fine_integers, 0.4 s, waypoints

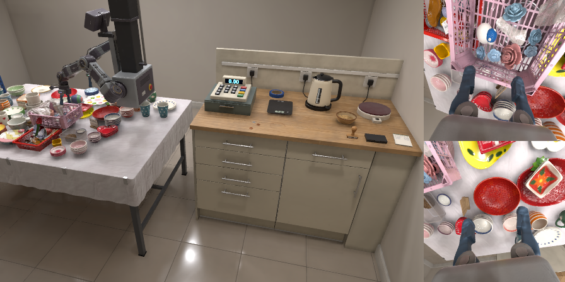R 362 -64 271, 0 0 -100, 0 -100 0, 72. L 474 138 201, 1 23 -97, -4 -97 -23, 62. Base. Camera -960 1814 1084, 19 -83 -52, -97 -22 0
36233,-6396,27137,31405,10,17,7200,47430,13832,20118,-29096,595,-54,6200,0,0,0

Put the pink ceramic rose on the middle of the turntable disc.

36224,-6389,27135,31419,11,11,7200,48731,10454,15746,-28842,764,-185,6200,-1,0,0
